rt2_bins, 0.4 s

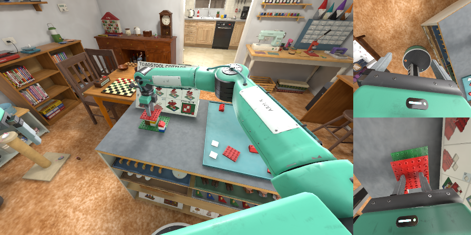R 707 5 90, 0 0 -100, 90 -44 0, 38. L 415 380 265, 0 0 -100, 39 -92 0, 110. Base. Camera 135 -16 561, 71 -16 -68, -22 -98 0

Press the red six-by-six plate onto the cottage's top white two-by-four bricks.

0 128 128 113 128 128 128 168 128 128 128 128 128 128 0 128 128 128
